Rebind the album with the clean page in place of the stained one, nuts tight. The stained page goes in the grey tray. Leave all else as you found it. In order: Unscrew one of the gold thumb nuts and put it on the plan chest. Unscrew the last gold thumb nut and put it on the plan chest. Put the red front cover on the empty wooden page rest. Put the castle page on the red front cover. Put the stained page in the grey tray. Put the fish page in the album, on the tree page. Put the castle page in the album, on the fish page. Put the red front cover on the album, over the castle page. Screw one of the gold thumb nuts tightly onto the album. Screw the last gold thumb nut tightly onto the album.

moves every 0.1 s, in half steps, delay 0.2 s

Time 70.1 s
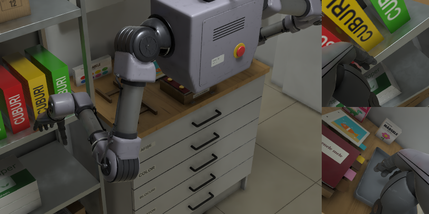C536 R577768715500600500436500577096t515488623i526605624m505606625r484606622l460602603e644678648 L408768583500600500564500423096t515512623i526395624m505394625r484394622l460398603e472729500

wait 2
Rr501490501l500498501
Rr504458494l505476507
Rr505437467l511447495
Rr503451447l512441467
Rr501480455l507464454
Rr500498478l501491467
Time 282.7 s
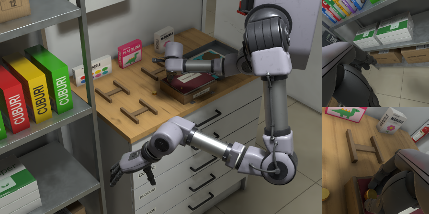C536 R512785701500600500502500600016t515530625i522562626m505560626r489540566l473538559e587728645 L481759516500600500598500478096t515512623i526395624m505394625r484394622l460398603e583720490

R500500500500596500500r500500497
R500500500500608500500t504521493r500500497l500500498
R500500500500610498500t507523492i499488496m500490496r500500497l500500498
R498498500500610498500t509525490i499486495m500490496r500500497l500500498
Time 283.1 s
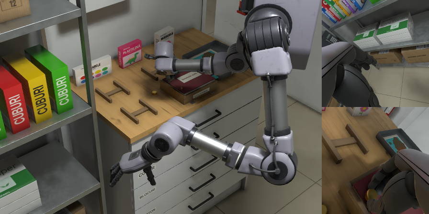C536 R512786701499600500559500581012t510532624i522561625m505559624r489540563l473538556e571725647 L481759516500600500598500478096t515512623i526395624m505394625r484394622l460398603e583720490

R498498500500594498500t511527489i499485494r500500497l500500498
R496498503500552500500i499484494m500494497r500501497l500501498
Rt512525490i499483494m500496498r500501497l500501498
Ri498482493m500499499l500501498
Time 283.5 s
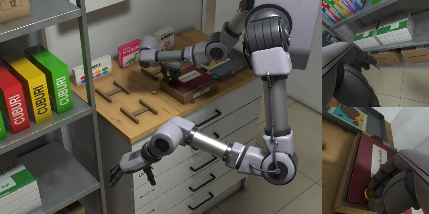C536 R512786700500600500595499530006t510536623i522562625m505552622r488541559l473538554e556718653 L481759515500600500598500478096t515512623i526395624m505394625r484394622l460398603e583720490

hold
Rt507515495i499488496r500501500
Rt501503499i500498499r500500501l500500501
Rt500499500i500501500
Rm500501500
R495490507500484502500t501500500i500501500
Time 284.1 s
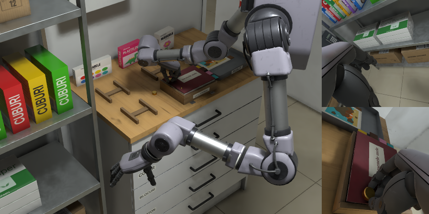C536 R512786700501600500596499529008t509534623i522563626m505552621r488541557l473539553e556717654 L481759515500600500598500478096t515512623i526395624m505394625r484394622l460398603e583720490

R493468505500444502500t501500500i500501500m500502501
R488458502500412502500t501498500i500502500m500503501
R484472499500402500500t501494500i500505499m500509501r500499502l500499502
R479490494500396500500t503496501i500501500m500508502r500499505l500499504
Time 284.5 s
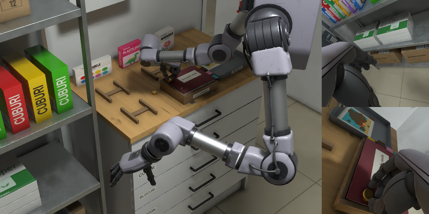C536 R511780701500600500580500560011t510533623i522565626m505554622r488541558l473539553e563722649 L481759516500600500598500478096t515512623i526395624m505394625r484394622l460398603e583720490

R479500494500398500500t503494501i500503500m500510502r500499506l500499504
R479502494500398500500t503496501i500501500m500506502r500500505l500499504
R479502494500398502500t502494501i500505500m500508502r500500503
R477500494500396502500t501496500i500503500r500500502
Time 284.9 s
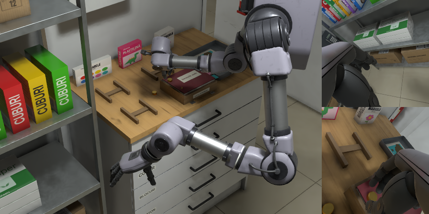C536 R507779700501600499518501598025t514527624i522569625m505565624r489540564l473538558e577727644 L481759516500600500598500478096t515512623i526395624m505394625r484394622l460398603e583720490

R477500494500396502500m500504500
R477500494500398502500
R479500494500398502500
R477500494500396502500
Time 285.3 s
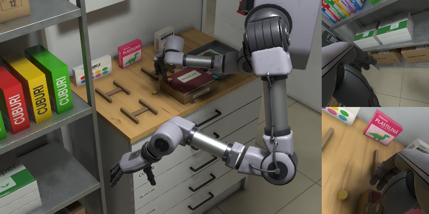C536 R502780698501600499446501584033t514523624i523572625m505571625r489540566l473537559e590728647 L481759516500600500598500478096t515512623i526395624m505394625r484394622l460398603e583720490

R477498494501396504500
R477498494499396504500
R477500494498398502500
R479496496500412502500
